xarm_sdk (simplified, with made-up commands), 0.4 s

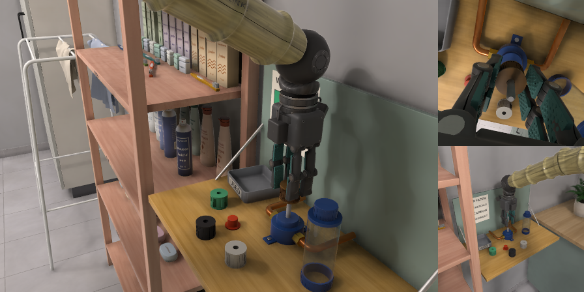R 858 -499 118, 1 0 -100, -11 -99 0, 35. Camera 404 -951 482, 50 76 -42, 84 -55 0
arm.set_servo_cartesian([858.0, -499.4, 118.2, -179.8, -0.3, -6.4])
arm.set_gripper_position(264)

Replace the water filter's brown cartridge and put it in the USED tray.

arm.set_servo_cartesian([857.6, -498.6, 188.2, -179.8, -0.2, -6.3])
arm.set_gripper_position(193)
